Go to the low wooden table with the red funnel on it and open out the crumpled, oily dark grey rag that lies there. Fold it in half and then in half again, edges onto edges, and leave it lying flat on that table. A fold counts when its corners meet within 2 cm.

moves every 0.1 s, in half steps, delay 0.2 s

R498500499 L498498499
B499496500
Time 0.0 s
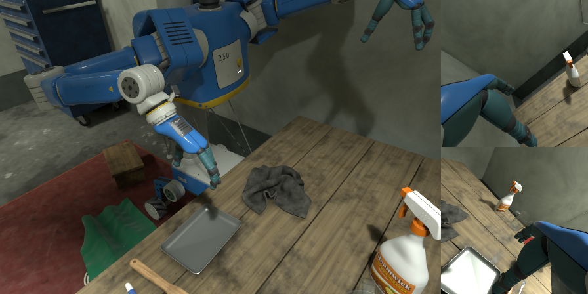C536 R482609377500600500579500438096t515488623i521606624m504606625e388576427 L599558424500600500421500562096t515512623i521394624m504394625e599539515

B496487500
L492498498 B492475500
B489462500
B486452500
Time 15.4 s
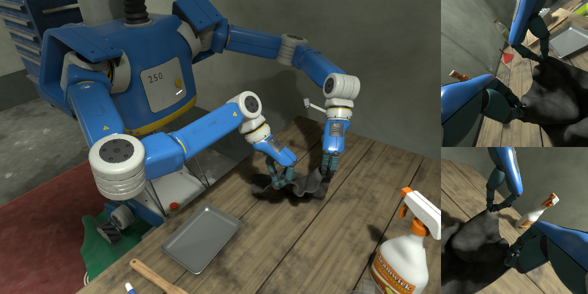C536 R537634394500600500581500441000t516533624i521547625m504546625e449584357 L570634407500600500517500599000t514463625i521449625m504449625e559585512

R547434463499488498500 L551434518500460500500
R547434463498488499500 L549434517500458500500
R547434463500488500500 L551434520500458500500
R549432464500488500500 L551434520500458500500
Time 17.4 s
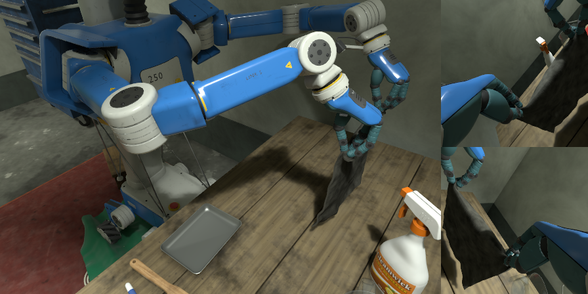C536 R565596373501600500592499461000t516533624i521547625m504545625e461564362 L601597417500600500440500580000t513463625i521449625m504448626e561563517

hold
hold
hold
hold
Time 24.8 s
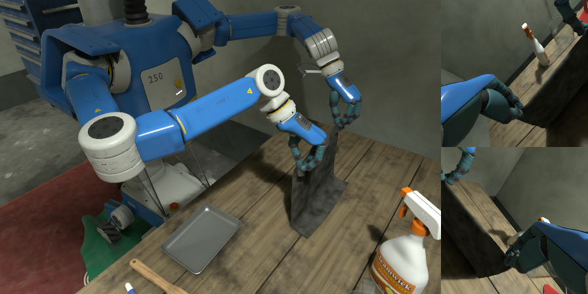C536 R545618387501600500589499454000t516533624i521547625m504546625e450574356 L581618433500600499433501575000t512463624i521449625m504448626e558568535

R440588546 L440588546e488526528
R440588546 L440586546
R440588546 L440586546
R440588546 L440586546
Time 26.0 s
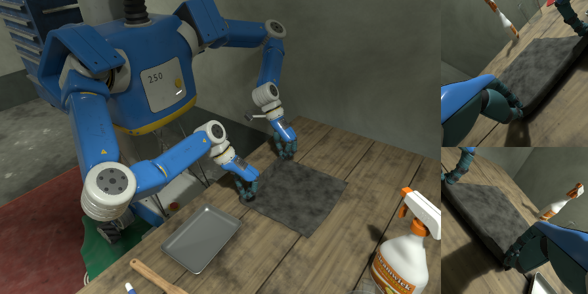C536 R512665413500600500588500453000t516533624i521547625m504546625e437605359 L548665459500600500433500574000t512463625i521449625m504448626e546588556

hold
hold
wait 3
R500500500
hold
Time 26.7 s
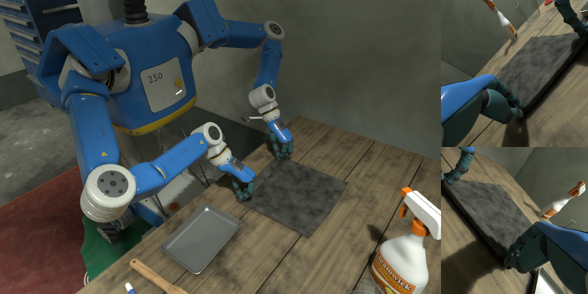C536 R511666414500600500588500453000t516533624i521547625m504546625e437606360 L547666460500600500433500574000t512463625i521449625m504448626e546588556

R500500500
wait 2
R498500501t504538481i496478487m501491493 L498500501t507463481i498523488m501512493
R495498503t502521492i499496497m501504498 L495498503t505481492i499507495m500500497
R493496504t499499499i500514501m500517501 L493496504t503504499i500487500m499487499
R493494504t499491501i500521501m499520501 L493494504t502512500i500481501m498486500
R493494504t499487501i499521500m499520501 L493494504t502516500i500482500m498484500
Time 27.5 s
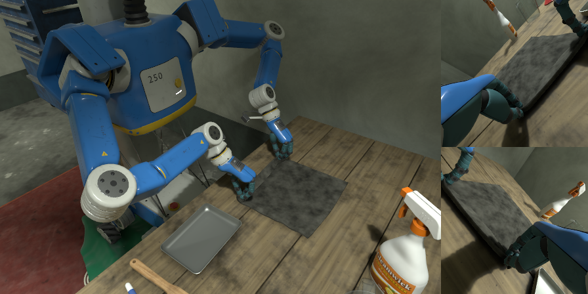C536 R511666414500600500588500453000t516534624i522548625m505548625e437606360 L546666460500600500433500574001t513463624i521449625m507447626e546588556

R493494504t500489501i499514500m500511500 L492494506t501512501i500489500m499491501
R492494506t500496500i500504500m500504500 L492494506t500505500i500498499m500497500
R490490506i500499500 L492490506t500500501i500501500
R490476506m500499500 L490476506t500499500
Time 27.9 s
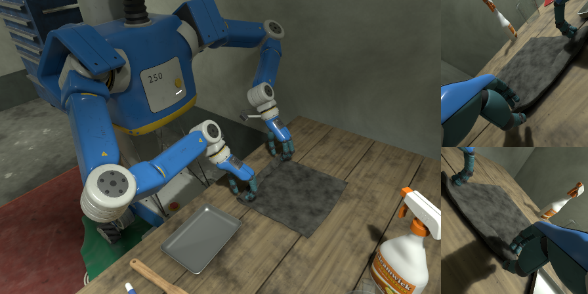C536 R509664415500600500588500453032t515524624i521571625m504570625e437606360 L545665461500600500433500574032t515476624i521429625m504430625e546587558

R491460504 L490460506
R498444501e511472489 L498442499
R506438493e514464487 L508438494
R516448486e513466489 L516446486
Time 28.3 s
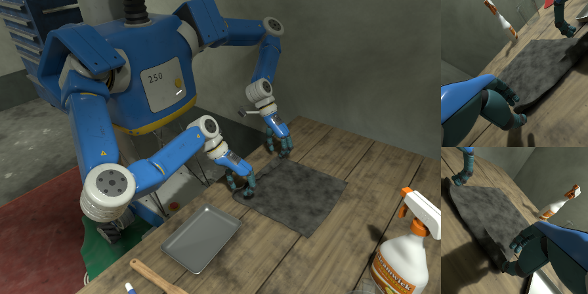C536 R508659416500600500588500453031t515524624i521570625m504570625e438603359 L544659462500600500433500574030t515476624i521431625m504430625e546582559

R521464483e508474492 L519462482
R514482487 L514480487
R505492495
hold
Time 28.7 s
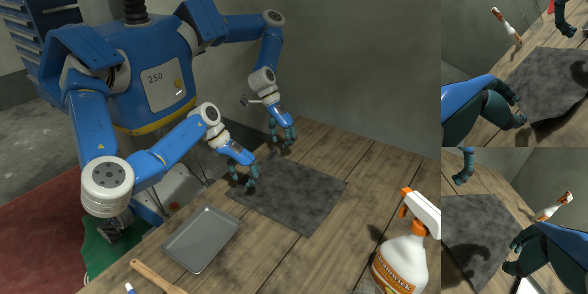C536 R511649413500600500588500453031t515524624i521570625m504569625e440598357 L547650460500600500433500574030t515476624i521431625m504430625e547577558

L498500499
hold
hold
hold
L500500500
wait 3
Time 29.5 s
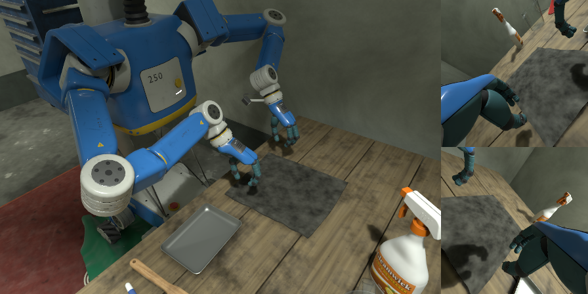C536 R512649413500600500588500453031t515524624i521570625m504569625e440598357 L548649459500600500433500574030t515476624i521431625m504430625e547577558

R510510492500506500500t500496500i500504500m500504500 L513508491500496500500t500504500i500496500m500496500
R526520482500514500500 L529520479500490500500
R548536469500524500500t500497500i500503500 L550536460500484500500e521544452
R560548460501528498500 L561548450501480498500e523556438
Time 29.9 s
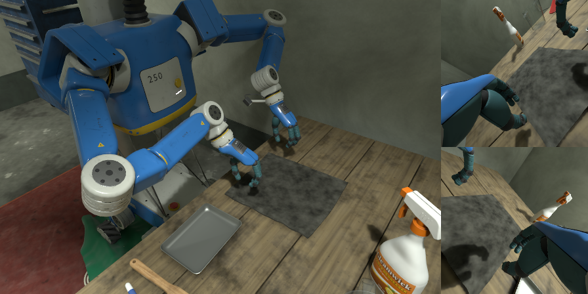C536 R514651412500600500586500450036t515521624i521572625m504572625e441599358 L550651457500600500431500573035t515478624i521428625m504428625e548579556

R556558461501524498500 L556558453501484498500
R543564470501516498500 L543566464500488500500
R525564484e509524519 L524564480
R512556493498502499500 L511554491
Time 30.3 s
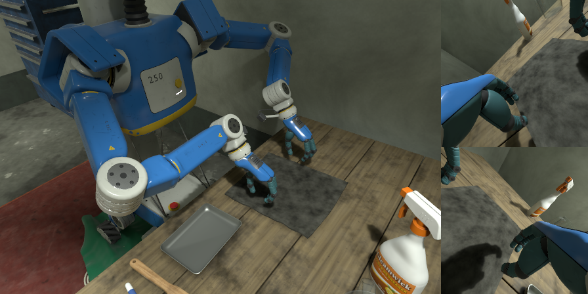C536 R525661405500600501578500437038t515520624i521573625m504573626e445604362 L561662449499600500424499565038t515480624i521427625m504427625e551590546

R503540497 L503540497499500498500
R498524499 L501524498
R498512499 L498514499
R498512499
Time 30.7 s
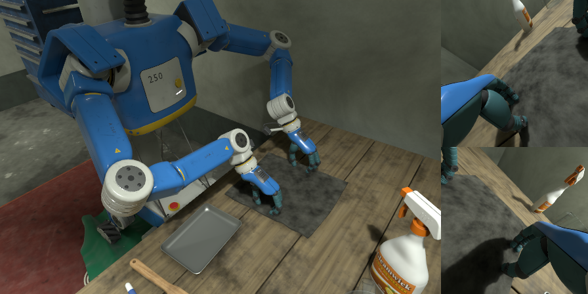C536 R527669404500600500577499436038t515520624i521573625m504573625e445607364 L563669447500600499423501564038t515480624i521427625m504428625e550595544

hold
Li501499501
Lm499498501
Rt500506500i500495500m500495500 Lt501494500i500504500m500503501
Lt501495500i500505500m500504501
Li500505500
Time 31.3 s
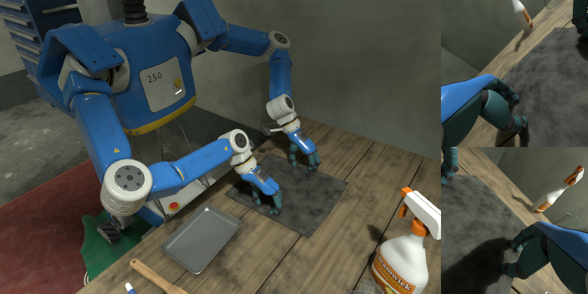C536 R527669404501600500577499436038t515520624i521573625m504573625e445607364 L563669447501600499423501564038t514481624i521428625m504428625e550595543

Rt501506500i500495500m500495500 Lt501495500i500505500m500505500
Ri500495500 Li500505500m500505500
Rt501506500i500495500m500496500 Li500506500m500505500
Rt501506500i500495500m500496500 Lt500495500i500506500m500505500
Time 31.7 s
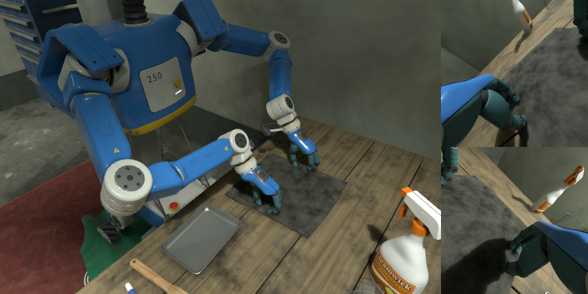C536 R527669404501600500577499436028t515524625i521568625m504567625e445607364 L563669447501600499423501564030t515477624i521433626m504432625e550595543

Rt500506500i500494500m500496501 Li500506500m500504500
Rt500507500i500494500m500496501 Lt501495500i500506500m500504500
R496512499t500507499i500494499m500495500 Lt501494500i500506500m500504501
Rt501508499i500493499m500494499 Lt501494500i500507500m500504501
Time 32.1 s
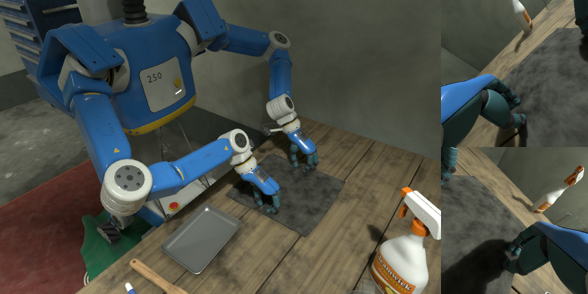C536 R527669404501600500577499436018t515528625i521562626m504562626e445607364 L563669447501600499423501564021t514474625i521439626m504439625e550595543

Rt501507500i500494500m500494500 Lt501493500i500508499m500505500
Rm500495500 Lt500493500i500503499m500506500
Rt500500499i500494500m500495500 Lt500498500m500506500
Ri500493499m500494500 Lm500505500
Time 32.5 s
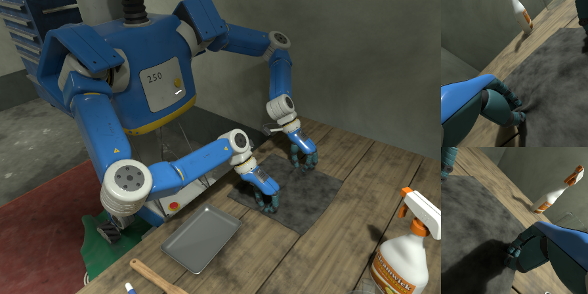C536 R527669404501600500577499436009t515533625i521556626m504556625e445607364 L563669447501600499423501564012t515471625i521445626m504443625e550595543

Rt500500499i500492499m500494500 Lt501500499m500505500
Ri500493498m500494499 Lm500505500
Rt501511497i499493497m500497498 Lm500505500
Rt503527491i498485493m501492495 Lt502482496i500508497m500503498
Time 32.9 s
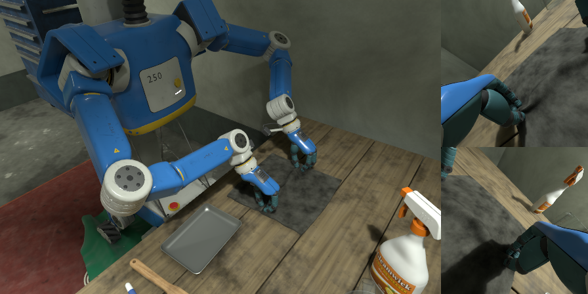C536 R527669403501600500577499436006t515530625i521551626m504552626e445607364 L563669447500600499423501564009t514471625i521445625m504449625e550595543

Rt505540481i497477487m501488492 Lt504468488i499517492m500507495
Rt505543478i497475485m501487492 Lt506458479i498524487m501510492
Lt506461480m501512493
Rt505541479
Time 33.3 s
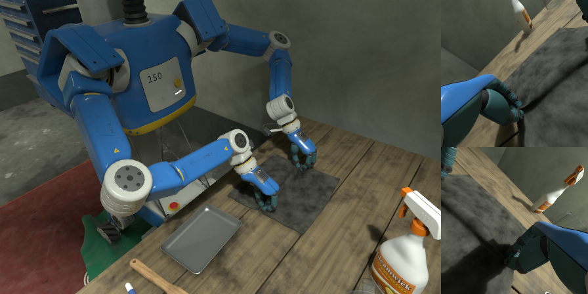C536 R527669404501600500577499436001t516532624i521548625m505549624e445607364 L563669447501600499423501564000t514465624i521449624m504451624e550595543

Li498523488
Rt505541479m502488494 Lt506462480m501512494
hold
Lt506461479i498524487
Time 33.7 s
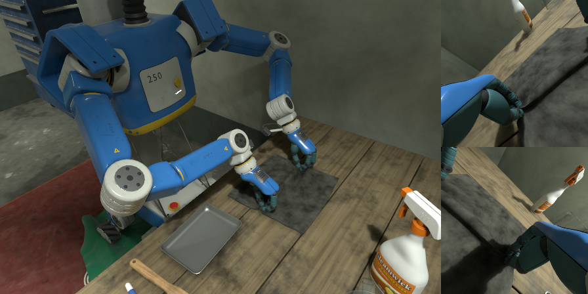C536 R527669404501600500577499436001t515534624i521549625m504549624e445607364 L563669447501600499423501564000t515464624i521449624m504452624e550595543

Rt506542478i496472484 Lm500512493
R499508498m503488493 L499510504i498524487
R499498498 L499498504
R499482498 L499484504
R498454499 L497456503m500513493
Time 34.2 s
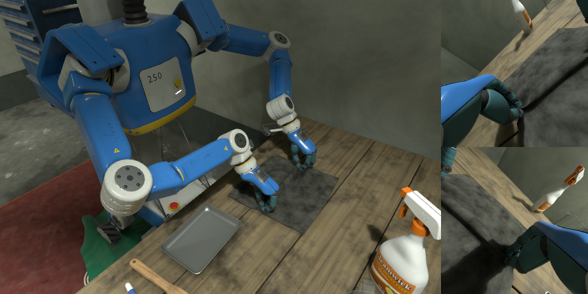C536 R527669404500600500577500436000t515533624i522549625m503548624e445607364 L563669447500600499423501564000t515465624i521449624m505453624e550595543

R496428501e508466486 L496428501
R492412506504500501500e511456482 L495410505503500503500t506460479
R489410509507500506500 L491410510506500508500i498525487
R485414519511500513500 L484414521513500514500e513434499
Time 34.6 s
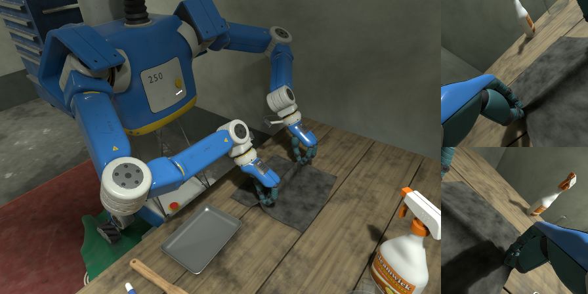C536 R526657404500600500577500436000t516534624i522549625m505548624e446602362 L563658448499600500423500564000t515465624i521449625m505453624e552588545

R476420529517500521500 L476418529518500519500
R469430537520500526500 L469426537520500524500t506459478i498525486m501513492
R464440542522500527500 L464438542522502527500t506458478
R462458548522500527500 L462458548522502527500
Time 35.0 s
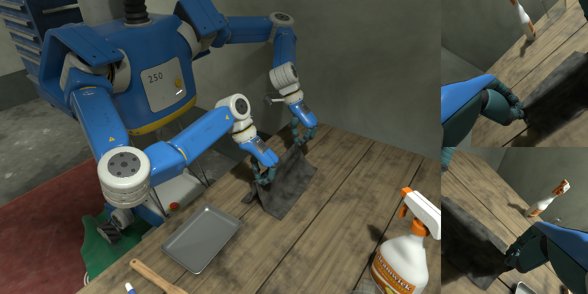C536 R522641409488599511576516437000t516534624i522549625m505548624e449595360 L559641453488599510424484563000t514465624i521450625m505454624e553575547

R459474551520500524500e518496509 L460476549520500524500i498525486
R457488553519500522500m501488493e517484505 L457490551519500522500
R458496549517500521500e514482502 L460496549517500521500i497526486
R467500537512500516500t505543478m501488493e510486501 L469498539514500516500
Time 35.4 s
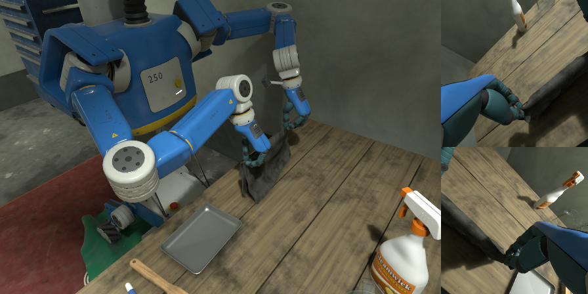C536 R514635420472593524572537441000t516533624i522549625m504548624e453593362 L551635463472593523429464560000t514466625i521450625m504454624e552568551

R478500527509500511500e508492502 L476500529511500511500
R488500513e504494501 Lt506456477m502512493
L495500505
Rm501487493
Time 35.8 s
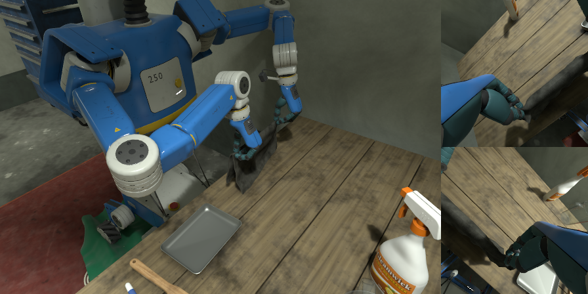C536 R509634425465589530568546443000t515534625i522549625m504547624e454590362 L546635469465589530432454557000t515466625i521451625m504455624e551566553

hold
Rm501487493
hold
hold
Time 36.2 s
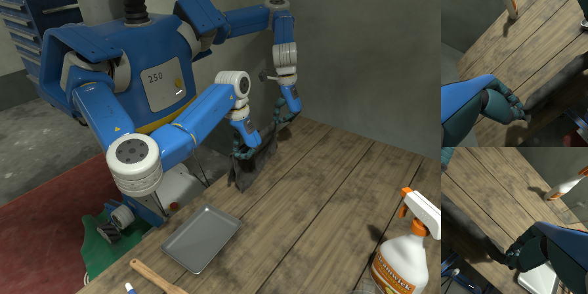C536 R509634426465589530568546443000t516533625i522549625m505547625e455590362 L546635469464588530432453557000t515466625i521451625m504455624e551566553

Rt505544477
hold
hold
hold
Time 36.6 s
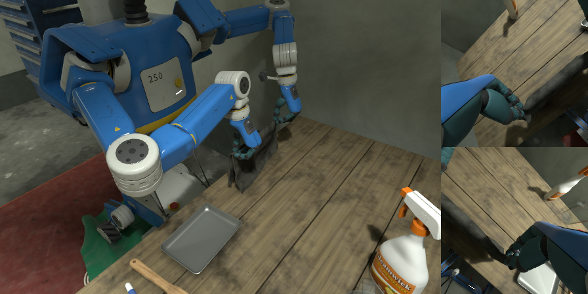C536 R509634426465589530568546443000t516534625i522549625m505547625e455590362 L546635469464588530432453557000t515466625i521451625m504455624e551566553

hold
hold
hold
hold
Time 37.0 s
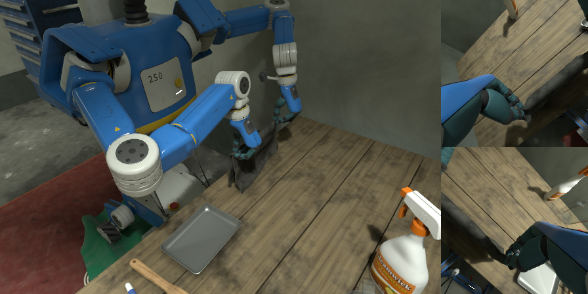C536 R509634426465589530568546443000t516534625i522549625m505547625e455590362 L546635469464589530432453557000t515466625i521451625m504455624e551566553

hold
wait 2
R503496495499500498500 L505494495499500498500
R514490487495500495500 L514490487493500494500
R530484473489500487500 L530484473489500487500
